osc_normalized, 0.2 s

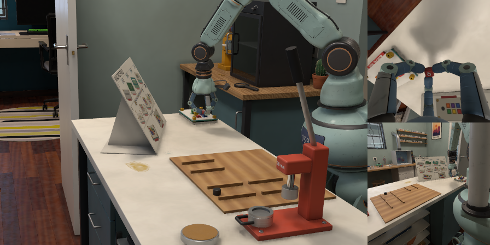R 337 -344 63, -9 -7 -99, 91 41 -11, 19, tips 0 -18 132, 15 8 132, -15 8 132. Base. Camera 1094 1587 590, -32 -91 -26, -95 32 2

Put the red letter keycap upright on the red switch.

[-0.051, -0.308, 0.002, 0.001, 0.035, 0.272, 0.94, 0.000, 0.000, 0.000, 0.000, 0.000, 0.000, 0.000, 0.000, 0.000, 0.000, 0.000, 0.000]
